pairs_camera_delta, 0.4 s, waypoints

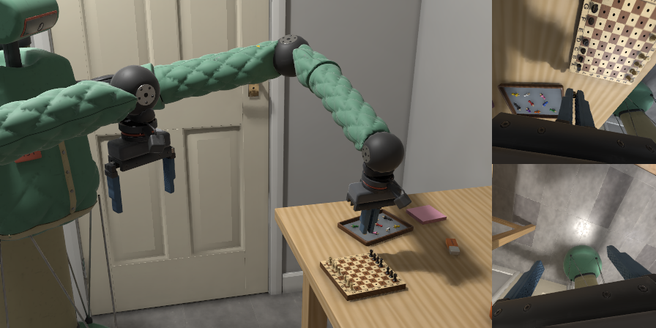R -196 61 1077, 1 92 38, -71 27 -65, 110. L 285 149 1320, -5 84 54, -96 12 -27, 6. Camera 720, -1 -92 -38

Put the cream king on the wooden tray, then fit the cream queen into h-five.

R: position x=+0 y=+0 z=+0 rotation rx=+0.0 ry=+0.0 rz=-0.1 | L: position x=+73 y=-37 z=+103 rotation rx=+27.5 ry=-3.1 rz=+7.6 grip=-6
